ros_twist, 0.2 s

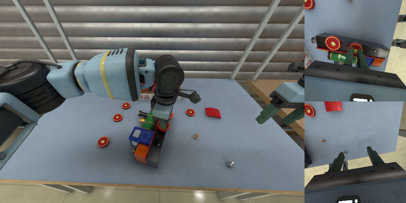R 442 -363 179, 0 1 -100, 0 -100 -1, 70. L 468 -31 106, -2 -3 -100, -95 31 1, 14. Base. Camera 223 4 448, 73 3 -69, 4 -100 0

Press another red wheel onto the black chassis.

right_twist: {linear: {x: 0.000, y: 0.000, z: 0.000}, angular: {x: 0.00, y: 0.00, z: 0.00}}
right_gripper: {position: 0.070}
left_twist: {linear: {x: 0.000, y: 0.000, z: 0.000}, angular: {x: 0.00, y: 0.00, z: 0.00}}
left_gripper: {position: 0.000}
cmd_vel: {linear: {x: 0.000, y: 0.000}, angular: {z: 0.00}}
